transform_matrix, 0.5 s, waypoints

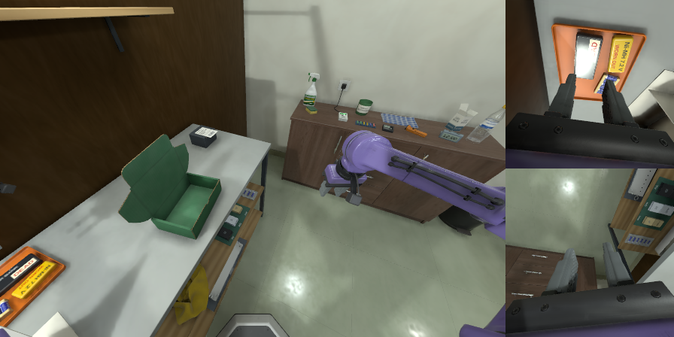R 479 -254 182, 21 0 -98, 0 100 0, 39. L 317 727 151, -28 10 -96, -40 -92 2, 40. Base. Head 0 44. Camera 132 1 621, 72 0 -69, 0 -100 0
right matrix: -0.978 0.001 0.208 0.479 0.001 1.000 0.000 -0.254 -0.208 0.000 -0.978 0.182; gripper: 0.039
left matrix: 0.876 -0.395 -0.275 0.317 -0.383 -0.918 0.100 0.727 -0.292 0.018 -0.956 0.151; gripper: 0.040
base: 0.000 0.000 0.000
head: 0.002 0.767

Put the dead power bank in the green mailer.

right matrix: -0.978 0.001 0.208 0.480 0.001 1.000 -0.001 -0.254 -0.208 0.000 -0.978 0.182
left matrix: 0.883 -0.372 -0.286 0.310 -0.355 -0.928 0.110 0.733 -0.307 0.005 -0.952 0.151
